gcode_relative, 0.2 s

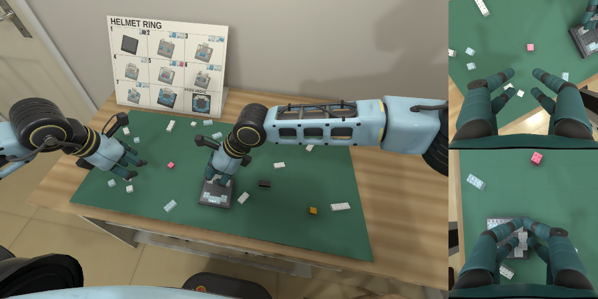R 402 93 853, -3 39 -92, 100 0 -4, 0, tips 19 -7 130, 19 6 130, -19 13 131, -19 -15 131. L 367 296 909, 32 -20 -93, -53 -85 0, 27, tips 19 22 131, 19 -21 131, -19 -21 131, -19 21 131. Base. Head 10 53. Camera 125 15 1353, 59 10 -80, 17 -98 0

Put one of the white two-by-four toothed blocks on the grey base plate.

T1 G91 G1 X0.6 Y0.5 Z-2.7
T2 G91 G1 X0.0 Y0.0 Z0.0 A0.0 B0.0 C0.0 S27.3
